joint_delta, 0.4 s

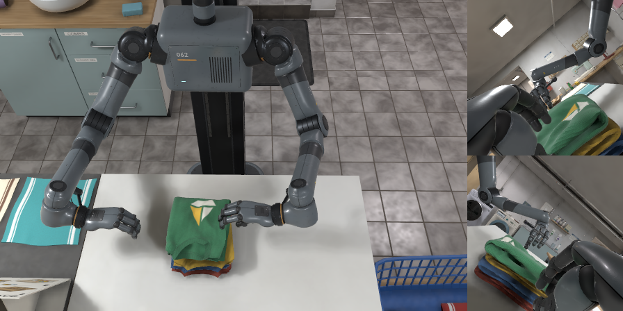R joints 29 31 2 79 102 -93 -71, 581 -192 111, 2 57 -82, 3 82 57, 10, tips 16 33 123, 25 60 125, 6 60 124, -14 61 121. L joints 21 28 -5 94 104 -81 -67, 542 99 109, 2 -64 -77, -2 77 -64, 43, tips 17 -17 124, 26 -77 125, 6 -77 125, -15 -78 121. Torso joints 718. Base. Camera 1189 177 1284, -60 -6 -80, -6 100 -3

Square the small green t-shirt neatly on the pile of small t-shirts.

R500500500500500500500501t500500500i500501500m500500500r500500500 L498480476509477525504501t500500500i500500500m500500500r500500500
